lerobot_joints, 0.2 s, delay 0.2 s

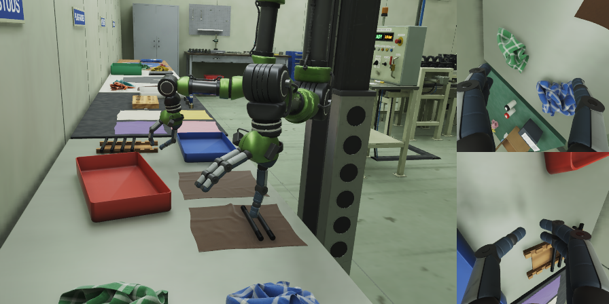R joints 13 -4 95 -6 -102 -13, 467 -315 888, 47 -6 -88, 88 2 47, 23, tips 0 -20 146, 12 19 147, -12 19 146. L joints 52 -6 115 -3 -114 -33, 355 510 1003, 53 20 -82, -77 -28 -57, 126, tips 0 75 145, 12 -74 147, -12 -74 147. Torso joints 785. Base. Camera 523 1224 1316, -21 -94 -29, -98 21 4
{"right_j1.pos": 13.3, "right_j2.pos": -4.3, "right_j3.pos": 95.2, "right_j4.pos": -5.7, "right_j5.pos": -101.7, "right_j6.pos": -12.9, "right_grip.pos": 18, "right_thumb_x.pos": 0.0, "right_thumb_y.pos": -20.4, "right_thumb_z.pos": 145.5, "right_index_x.pos": 11.5, "right_index_y.pos": 19.3, "right_index_z.pos": 146.5, "right_middle_x.pos": -11.5, "right_middle_y.pos": 19.2, "right_middle_z.pos": 146.5, "left_j1.pos": 51.7, "left_j2.pos": -5.6, "left_j3.pos": 114.9, "left_j4.pos": -3.1, "left_j5.pos": -113.6, "left_j6.pos": -32.6, "left_grip.pos": 100, "left_thumb_x.pos": 0.0, "left_thumb_y.pos": 75.2, "left_thumb_z.pos": 145.4, "left_index_x.pos": 11.5, "left_index_y.pos": -74.1, "left_index_z.pos": 146.5, "left_middle_x.pos": -11.5, "left_middle_y.pos": -74.1, "left_middle_z.pos": 146.5, "t1.pos": 785.0, "forward.pos": 0.0, "left.pos": 0.0, "turn_left.pos": 0.0}

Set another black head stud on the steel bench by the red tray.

{"right_j1.pos": 23.5, "right_j2.pos": 13.2, "right_j3.pos": 73.6, "right_j4.pos": -8.7, "right_j5.pos": -103.0, "right_j6.pos": -22.3, "right_grip.pos": 18, "right_thumb_x.pos": 0.0, "right_thumb_y.pos": -20.2, "right_thumb_z.pos": 145.5, "right_index_x.pos": 11.5, "right_index_y.pos": 19.4, "right_index_z.pos": 146.4, "right_middle_x.pos": -11.5, "right_middle_y.pos": 19.3, "right_middle_z.pos": 146.4, "left_j1.pos": 51.8, "left_j2.pos": -5.6, "left_j3.pos": 115.0, "left_j4.pos": -3.1, "left_j5.pos": -113.6, "left_j6.pos": -32.6, "left_grip.pos": 100, "left_thumb_x.pos": 0.0, "left_thumb_y.pos": 75.2, "left_thumb_z.pos": 145.4, "left_index_x.pos": 11.5, "left_index_y.pos": -74.1, "left_index_z.pos": 146.5, "left_middle_x.pos": -11.5, "left_middle_y.pos": -74.1, "left_middle_z.pos": 146.5, "t1.pos": 785.1, "forward.pos": 0.0, "left.pos": 0.0, "turn_left.pos": 0.0}
